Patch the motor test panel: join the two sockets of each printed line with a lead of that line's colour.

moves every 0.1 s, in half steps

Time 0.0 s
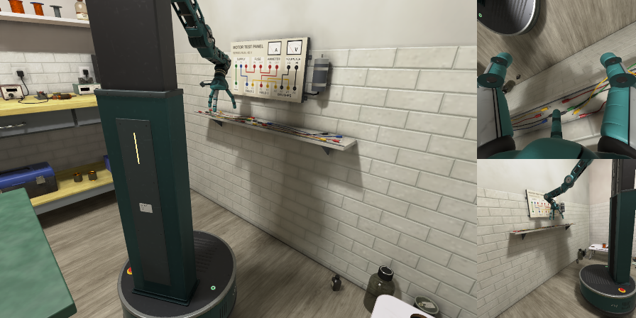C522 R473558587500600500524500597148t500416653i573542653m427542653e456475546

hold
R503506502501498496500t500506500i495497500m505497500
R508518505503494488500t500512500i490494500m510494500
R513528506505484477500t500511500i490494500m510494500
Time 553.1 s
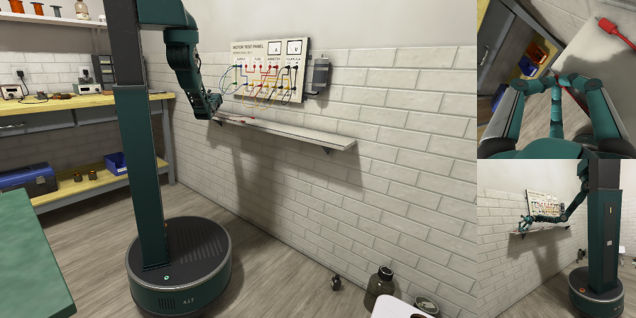C522 R429577672455564563558574466005t500490649i511506650m491505650e453559565

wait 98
R502508501
Rt500498501i496498498m502499499
R503508502t500495502i501500500m498501501
Rt500496503i504502502m495503503
Rt500500503
R500506500
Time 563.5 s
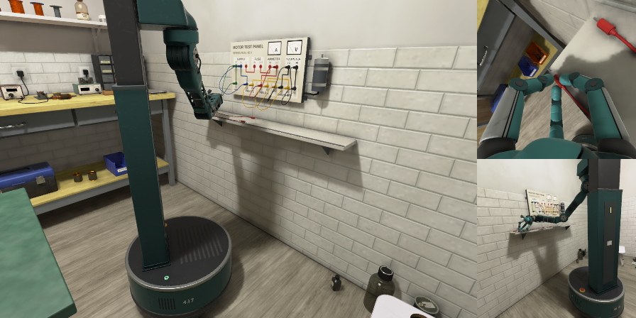C522 R430578672456564563558574465013t500486652i514508652m487507652e454559565

Rt500501500m499500500
R497500498t500502498i495497498m505497498
Rt500505497i491495496m509495496
Rt500506496i489494494m510494494
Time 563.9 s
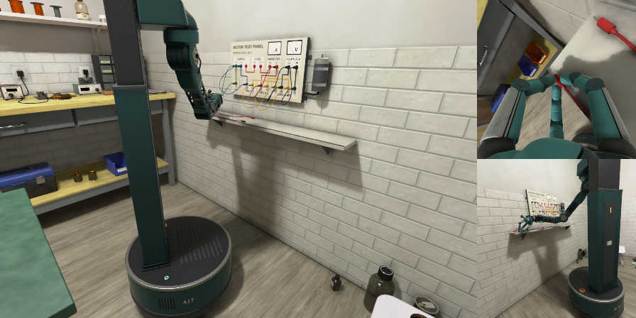C522 R430578672456564563558574465008t500490651i513508652m489506651e454559565

R498502499m508495495
Rm507496496
Rt500501500i491495496
hold
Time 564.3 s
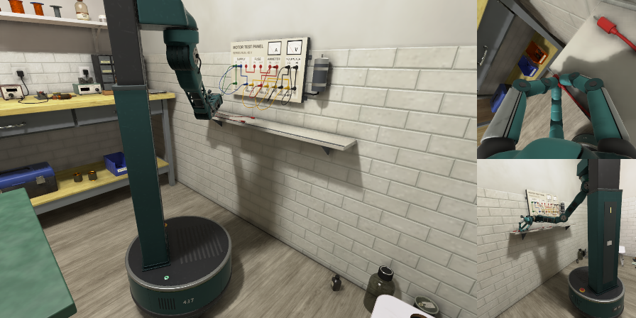C522 R430578672456564562558574465005t500494649i513507651m490506650e454559565

hold
hold
R498496499
R497488498
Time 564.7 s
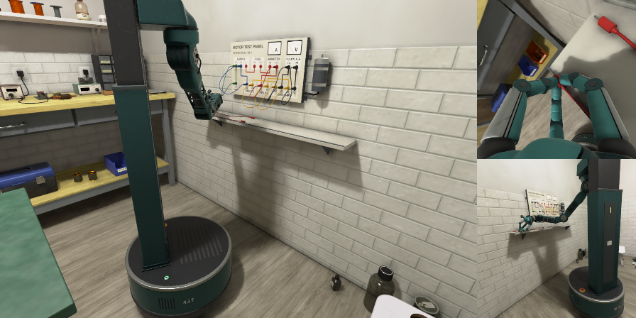C522 R429578672455564562558574465005t500494649i513507651m490506650e453559565

R498474499505504496500
R500458500510508488500t500498501i495497497m504498498
R502440501519514479500t500496502i498499499m501499500
R507420500527518470500i497498499m502499499
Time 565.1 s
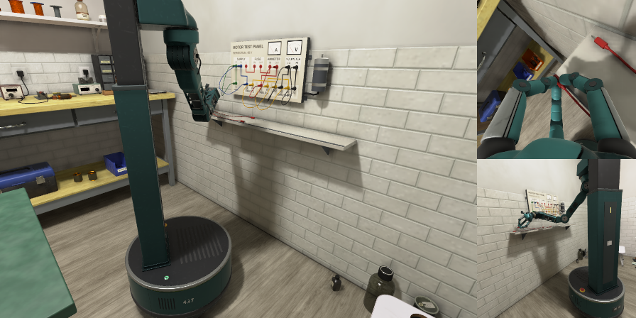C522 R430568672468562571564570468007t500491650i513507651m489506651e451562563

R511400490534522462500t500499500i496498498m504498498
R519384482540526457500t500501499i495497497m505497497
R522378474537524455500t500502499i493496497m506496497
R524378468528520454500t500502499i493496496m507496496
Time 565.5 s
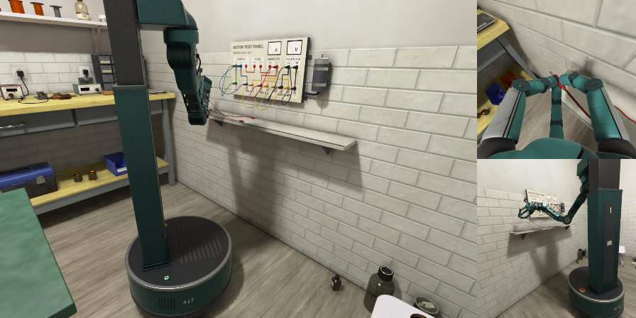C522 R434546669495548587577558472007t500492650i512507651m489506651e447565559

R525378466517520456500t500503499i492495496m508495496
R522378466507520459500t500502499
R516378468500522464500m508495495
R512378467498524470500
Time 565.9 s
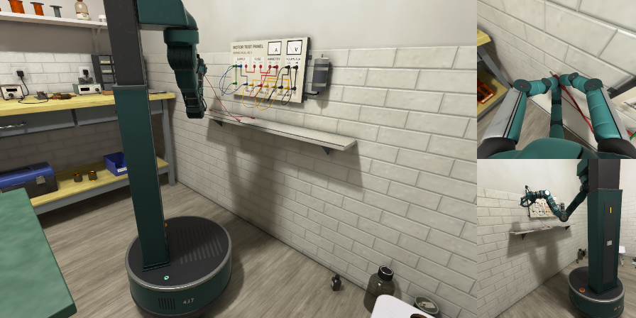C522 R439520662522539590587535464004t500494649i512507651m489506651e442558567

R506376466495524478500t500499500i493496496m507496496
R503378462497524483500i495497497m506497497
R508382455498528489500i493496496m507496496
R515390448497530493500t500501500i492495496m508495496
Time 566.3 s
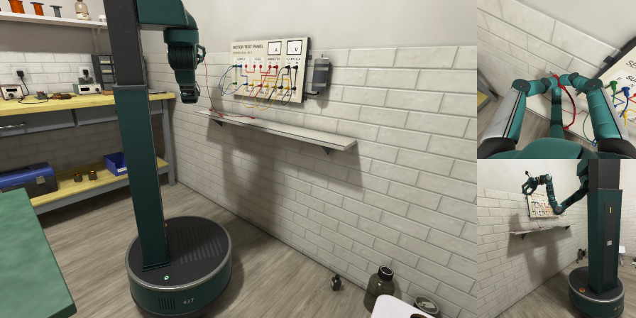C522 R441494653543536583582523448005t500493649i512507651m489506651e433541581

R530404439498536499500
R549424429499540502500
R566456424500544507500
R579486423501548510500
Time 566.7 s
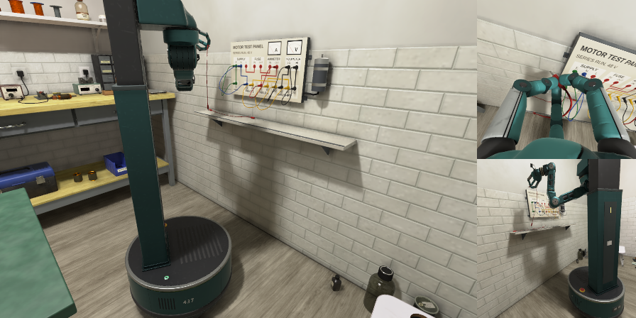C522 R454477636565539565560525424004t500494649i512507651m489506651e426526587

R586514423504548512500
R591532423507546514500
R591546426510544518500
R592554429512544522500
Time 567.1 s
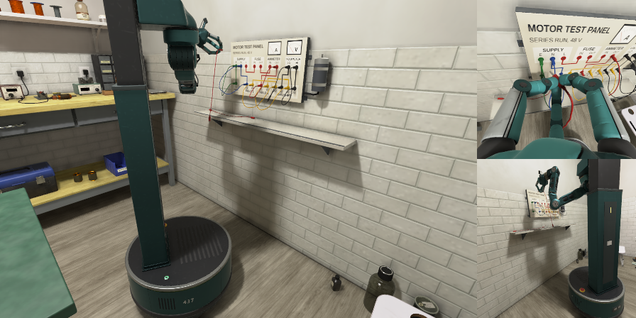C522 R473485619578545544529535411004t500494649i512507651m489506651e431529587

R594556432514544526500
R596554436516544527500
R602548447522540529500
R606540462528534530500
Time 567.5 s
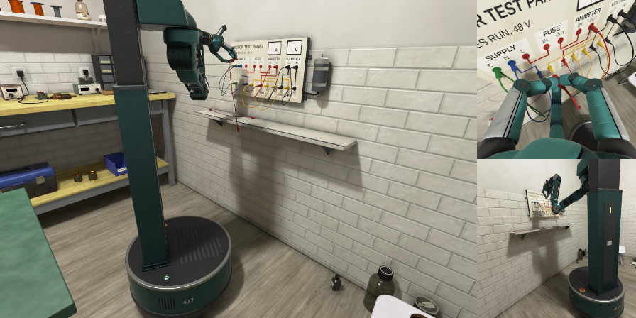C522 R494496607578557528494551414004t500494649i512507651m489506651e446537584

R610530481532526531500t500499500i494497497m506496496
R608522499535518527500t500496501i497499498m503498498
R594518513532508521500t500496502i499499499m502499499
R574516522526502515500t500498501i497498498m503498498
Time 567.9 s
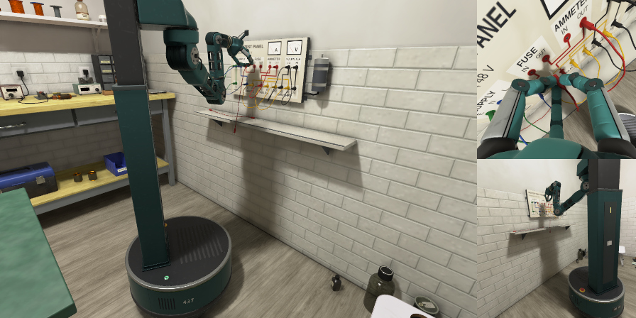C522 R513501607570563532475565428007t500491650i512507651m489506651e468541577

R549514520518498509500i496497498m505497497
R529512514t500502499i494497497m506497497
R512508508502498501500t500503499i493496497m506496497
Rt500503499i492496496m507496496
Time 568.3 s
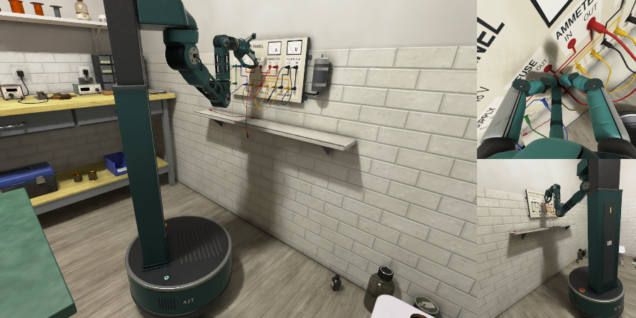C522 R521503610567564538472569433005t500493649i512507651m489506651e475544572

Rt500502499m508495496
Rt500499501i496498498m505497498
Rt500496501i499499499m502499499
hold
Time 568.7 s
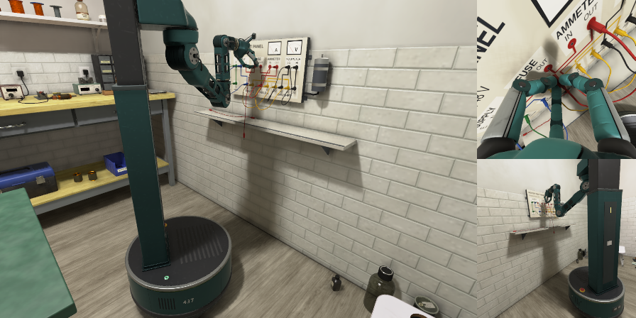C522 R520503610567564538472569433007t500491650i512507651m489506651e475544572

Rt500498501
Ri497498499m503498498
Rt500502499i495497498m504497497
Rt500503499m505497497
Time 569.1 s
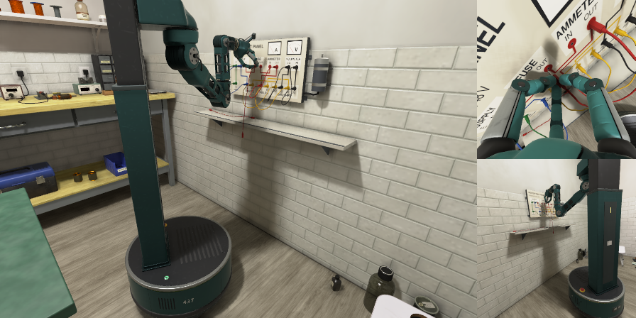C522 R520503610567564538472569433007t500491650i512507651m489506651e475544572

Rt500502499
Rt500499501i498499499m502499499
Rt500498501
hold
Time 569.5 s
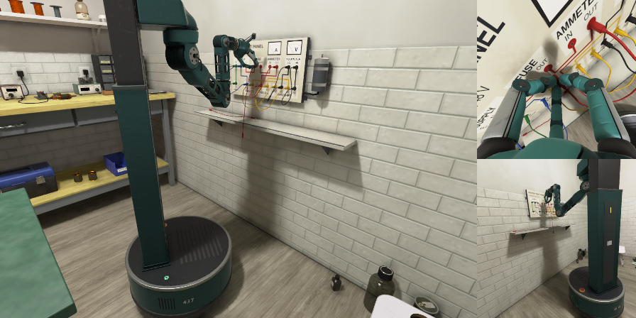C522 R520503610567564538472569433007t500491651i512507651m489506651e475544572

R502500501500502500500
R504498505498510503500
R506496509493516507500
R506498509494512506500
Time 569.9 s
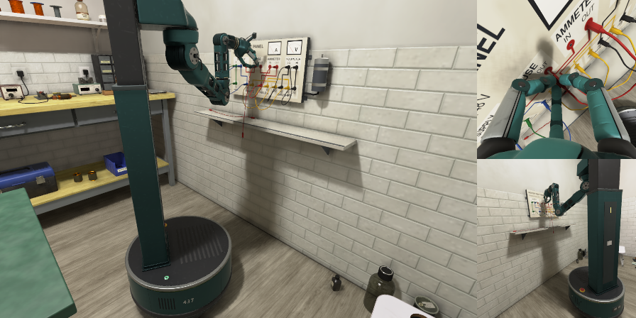C522 R522503611568567531465566433008t500490651i512507651m489506651e473542574

R506500509
R507500504
R506500502
hold
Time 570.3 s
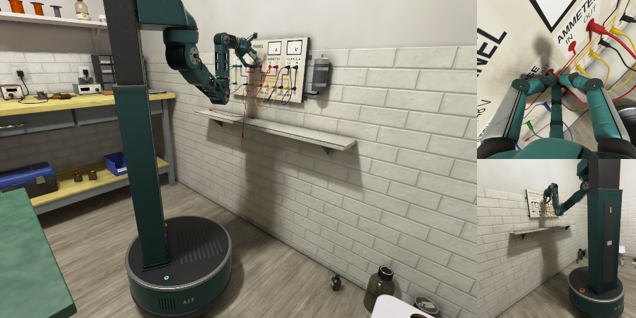C522 R523503612568567530464565433006t500490651i512507651m490506650e474541575

hold
Rt500501500i498499500m502499500
R500500500t500499502i502501503m498501503
Rt500500502i500500503m500500503
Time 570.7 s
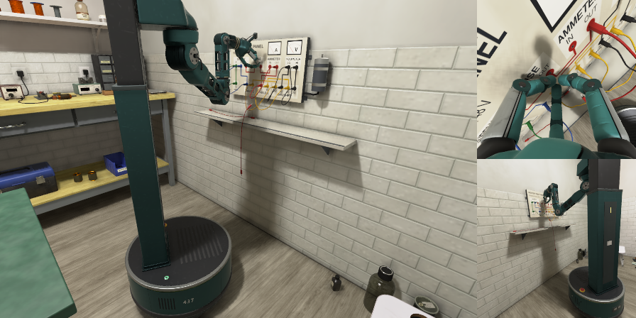C522 R523503612568567530465565433005t500490651i511506651m491505651e474541575

Ri498499501
Rt500503499i496498498m503498498
Rt500501500i498499500m501499500
R500500500t500499500
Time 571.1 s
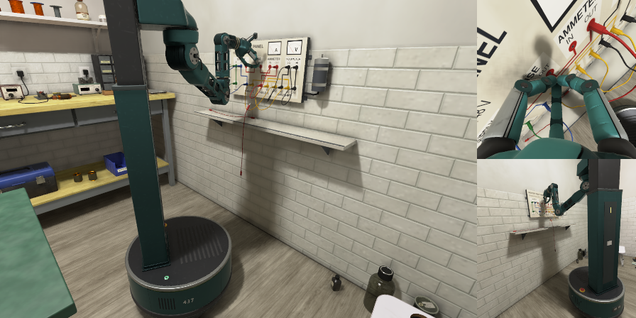C522 R523503612568567530465565433002t500491652i509505652m492505652e474541575

hold
hold
hold
hold
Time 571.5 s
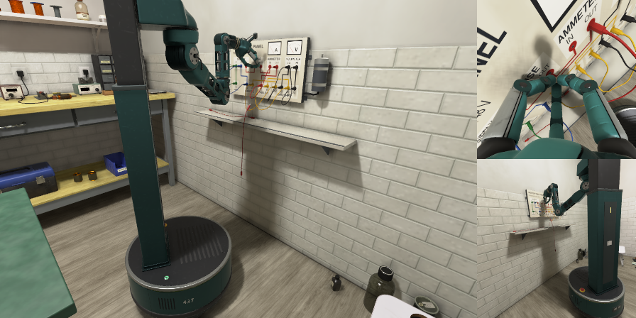C522 R523503612568567530465565433003t500490652i509505653m492505653e474541575

hold
hold
hold
R491498496500502500500t500497500i503502499m497502499
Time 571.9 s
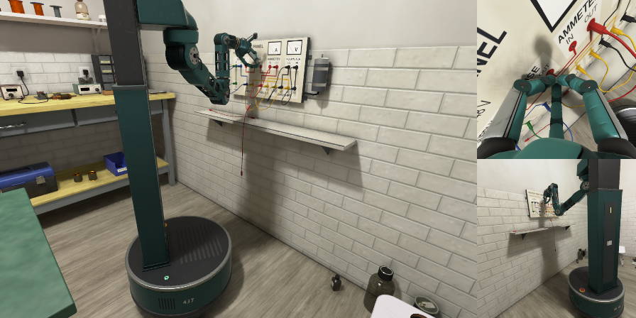C522 R523503612568567530464565433004t500490652i509505653m491505653e474541575

R477496492t500491500i508504499m492505499
R457492489500504500500t500489500i510506500m490506500
R442490486498504499500
R427488484498504499500t500496500
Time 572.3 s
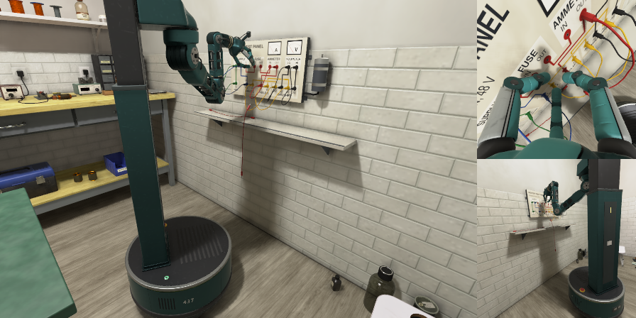C522 R515502610569567528463566434024t500479652i518510652m483510652e467541578

R421488482m498501500
R419486481
R421486482
R424486481499500502500
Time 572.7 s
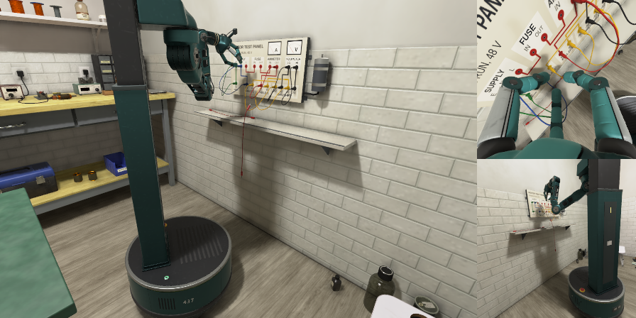C522 R496499605569567528463566434027t500478652i519511653m481511652e452538583

R428488479499498502500
R442492479500496500500
R459496483502496501500
R480498490
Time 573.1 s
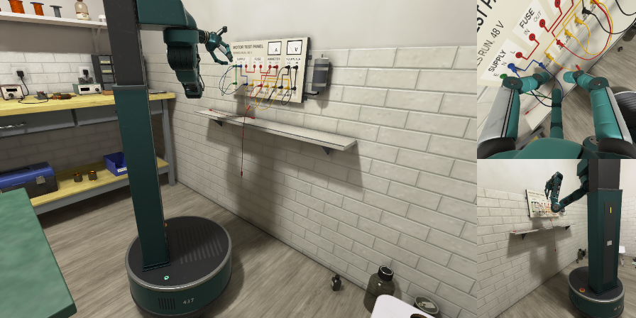C522 R485497602568567530464566434027t500478652i519511653m481511652e439535585

R495500497
R500500500
hold
hold
R498514496489500498500
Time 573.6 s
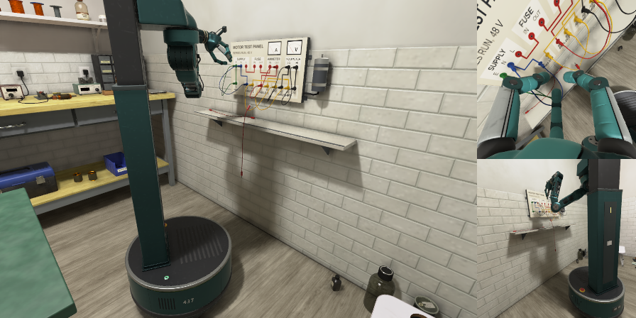C522 R484497601567567530464566434027t500478652i519511653m481511652e438535585

R495536492476500494500
R492566487459498490500
R487590480445494486500
R483608472435490482500
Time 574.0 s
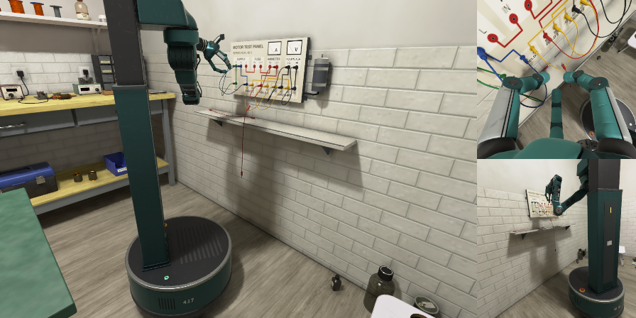C522 R483507599571569516468551420027t500478652i519511653m481511652e435545578

R480618468430484479500
R485622469430476479500
R489622469435468479500
R499624473438462481500
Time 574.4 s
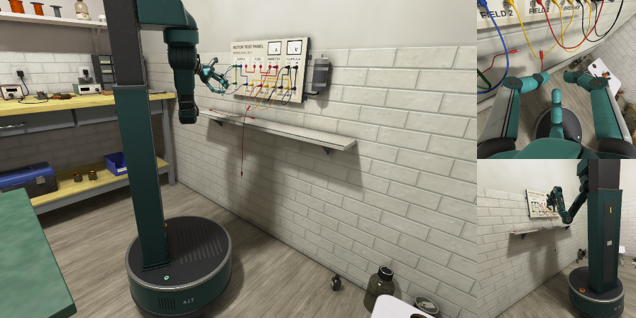C522 R479535591583556493490503401027t500478652i519511653m481511652e434566556

R503626478439456484500
R509628482441452488500
R514628485444448490500
R518628488448446492500
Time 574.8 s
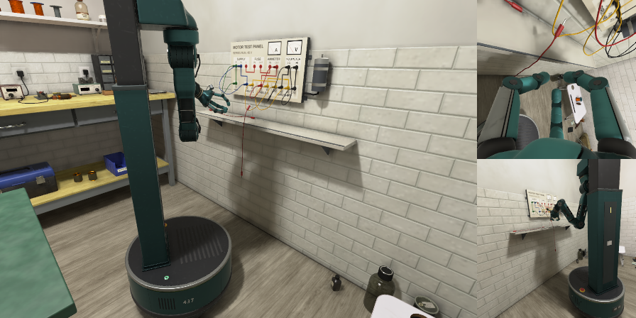C522 R481562587590544502522460411027t500478652i519511653m481511652e440579527

R517628489448446495500
R517628489450446496500
R519628493453446495500
R522628495454448497500
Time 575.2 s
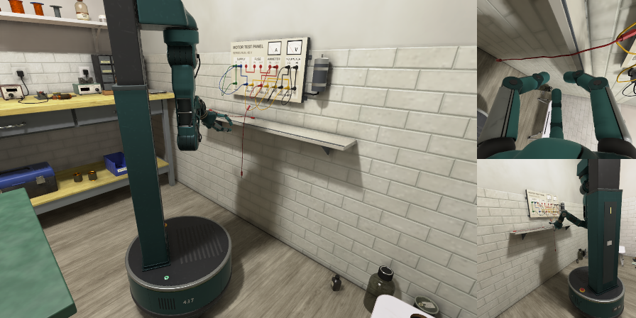C522 R485590586587544521548431446027t500478652i519511653m481511652e443581505

R523626498457448496500
R525626502460448495500
R526626505462446497500
R527626506463446495500
